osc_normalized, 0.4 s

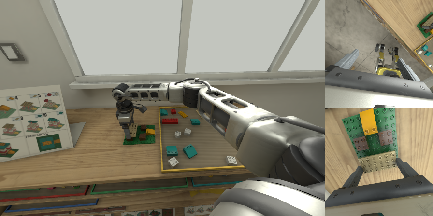R 539 -126 48, 0 0 -100, -88 48 0, 95. L 338 221 397, 0 0 -100, 0 -100 0, 110. Base. Head -33 35. Camera 114 -48 459, 69 -45 -57, -54 -84 0

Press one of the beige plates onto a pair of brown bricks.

[0.008, 0.001, -0.039, 0.000, 0.000, 0.000, -0.54, 0.000, 0.000, 0.000, 0.000, 0.000, 0.000, -1.00, 0.000, 0.000, 0.000, 0.000, 0.000]
